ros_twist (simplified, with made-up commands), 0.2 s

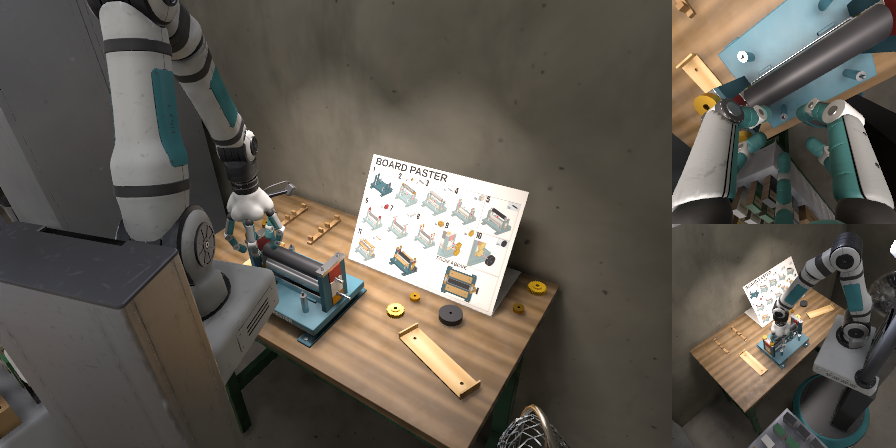R 397 78 188, 0 0 -100, -98 22 0, 58, tips 0 -37 147, 35 -12 146, 22 30 147, -22 30 146, -24 -15 144. Base. Camera -377 -472 841, 76 34 -56, 35 -93 -9

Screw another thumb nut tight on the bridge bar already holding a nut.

twist: {linear: {x: 0.020, y: 0.055, z: -0.001}, angular: {x: 0.00, y: 0.00, z: 0.00}}
gripper: {position: 0.058}
thumb: {thumb_x: 0.000, thumb_y: 0.000, thumb_z: 0.000}
index: {index_x: 0.000, index_y: 0.000, index_z: 0.000}
middle: {middle_x: 0.000, middle_y: 0.000, middle_z: 0.000}
ring: {ring_x: 0.000, ring_y: 0.000, ring_z: 0.000}
little: {little_x: -0.014, little_y: 0.008, little_z: 0.003}
cmd_vel: {linear: {x: 0.000, y: 0.000}, angular: {z: 0.00}}
